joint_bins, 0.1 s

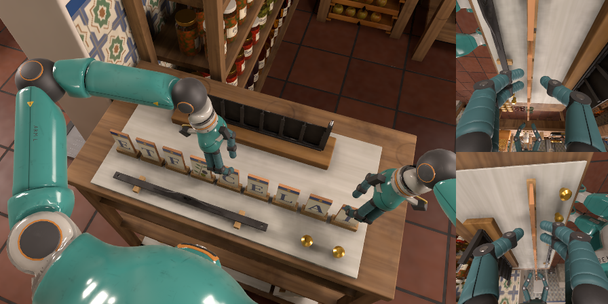R joints 86 99 -59 117 118 -73 -141, 424 -279 154, 0 35 -94, -100 0 0, 26, tips 0 -22 145, 12 21 146, -12 21 146. L joints 114 62 -78 117 -75 66 78, 425 36 151, 0 -34 -94, 100 0 0, 26, tips 0 22 145, 12 -21 147, -12 -21 147. Torso joints 417. Base. Camera 27 -136 941, 46 20 -86, 36 -93 -2

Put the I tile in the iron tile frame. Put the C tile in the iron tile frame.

123 131 127 130 127 133 124 42 128 133 128 128 124 127 128 124 127 126 132 127 134 126 126 130 43 128 125 128 128 132 128 128 132 128 128 128 128 128
